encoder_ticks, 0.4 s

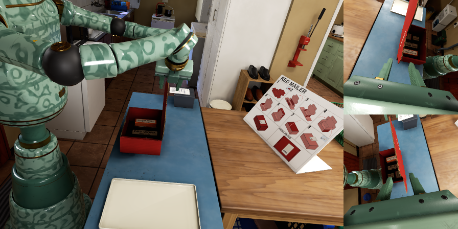R joints 88 30 -74 64 140 -102 -23, 567 -129 309, -4 53 -85, 100 0 -5, 45. L joints 74 35 -67 58 141 -97 -43, 567 190 219, -5 -66 -75, -100 2 5, 43. Torso joints 471. Base. Camera 522 -878 628, 8 86 -50, 99 -2 12
3047,2385,1205,2780,3639,892,1782,45,2886,2449,1283,2713,3650,942,1556,43,471,0,0,2048

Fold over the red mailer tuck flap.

3047,2373,1205,2773,3624,902,1779,45,2887,2441,1283,2710,3640,950,1556,43,472,0,0,2048
